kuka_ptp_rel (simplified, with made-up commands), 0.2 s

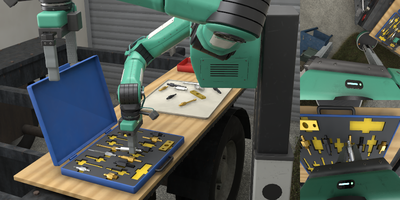R joints 55 16 -97 110 -127 87 104, 360 27 76, -1 0 -100, 14 99 -1, 22. L joints 24 111 -7 107 114 -101 14, 389 560 550, 0 0 -100, 0 -100 0, 110. Torso joints 862. Base. Camera 64 1437 827, 15 -92 -37, -99 -15 -4

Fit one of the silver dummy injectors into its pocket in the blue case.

R: PTP_REL {A1 -0.84, A2 -5.42, A3 1.95, A4 -5.89, A5 0.22, A6 1.09, A7 4.00}
R: GRIP(0.0)
L: PTP_REL {A1 -0.03, A2 0.02, A3 0.06, A4 0.04, A5 0.02, A6 0.00, A7 0.05}
